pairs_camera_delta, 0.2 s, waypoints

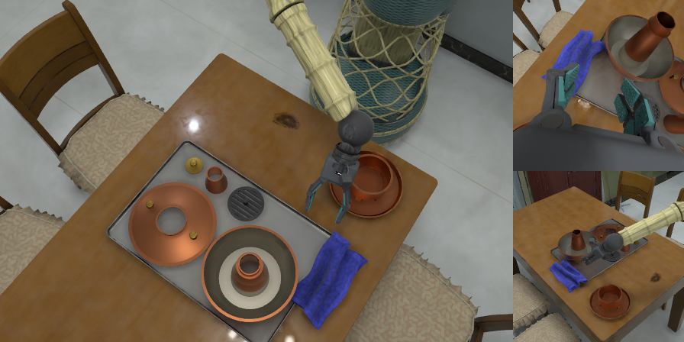R 177 98 1290, -27 87 42, -92 -36 15, 72. Camera 2181, 0 -41 -91

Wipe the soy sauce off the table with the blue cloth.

position x=-38 y=+21 z=-12 rotation rx=-0.7 ry=+1.2 rz=+2.7
